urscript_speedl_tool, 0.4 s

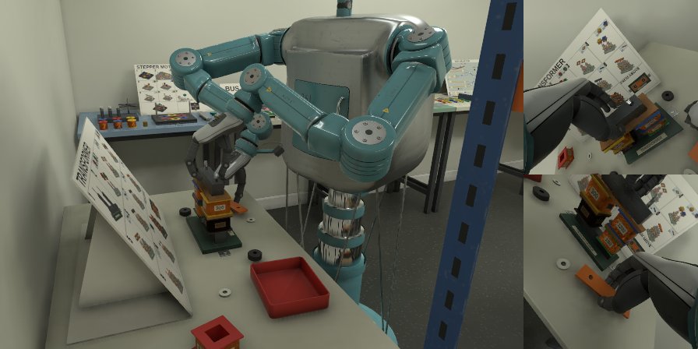R -80 430 978, -3 100 -2, -80 -3 -60, 25, tips 15 26 124, 21 65 125, 4 66 125. L -111 297 838, -3 100 -1, 92 3 38, 38, tips 15 -20 124, 21 -74 125, 4 -74 125. Base. Camera 451, 1 34 94, 100 -2 0

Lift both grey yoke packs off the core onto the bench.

speedl(in_tool([-0.001, 0.000, 0.001, 0.00, 0.00, 0.00]), a=5) # right
rq_move(228) # right
set_thumb([0.000, 0.000, 0.000]) # right
set_index([0.000, 0.000, 0.000]) # right
set_middle([0.000, 0.000, 0.000]) # right
speedl(in_tool([-0.001, 0.003, 0.013, 0.00, 0.00, 0.00]), a=5) # left
rq_move(149) # left
set_thumb([0.000, 0.000, 0.000]) # left
set_index([0.000, 0.000, 0.000]) # left
set_middle([0.000, 0.000, 0.000]) # left
set_base([0.000, 0.000, 0.000])
